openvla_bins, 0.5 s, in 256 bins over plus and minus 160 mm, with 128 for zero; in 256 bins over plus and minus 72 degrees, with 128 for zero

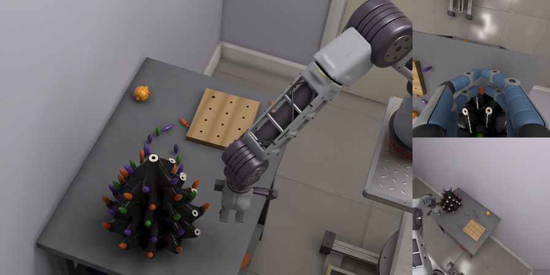R 63 176 1657, -8 51 86, -15 85 -51, 0, tips 18 -7 146, 18 5 147, -18 13 146, -18 -12 146. Camera 1545, 4 -61 -79

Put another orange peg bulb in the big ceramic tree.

108 168 121 120 139 153 0 128 128 128 128 129 128 128 128 128 128 128 128
